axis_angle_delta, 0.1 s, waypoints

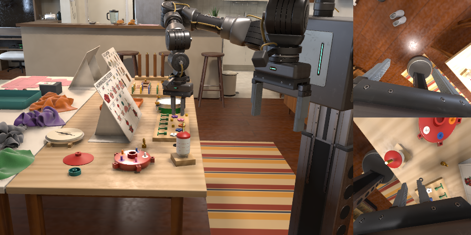R 382 -356 181, -3 -2 -100, 64 -76 0, 25. L 544 295 369, 0 0 -100, 0 -100 0, 110. Base. Camera 1104 793 597, -50 -81 -31, -85 52 2

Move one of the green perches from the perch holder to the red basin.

right position: -2.5 -11.0 -6.8; rotation: -0.01 0.01 -1.00 52.7
left position: 0.0 0.0 0.0; rotation: 0.84 -0.53 0.16 0.1
base: 0.0 0.0 0.1
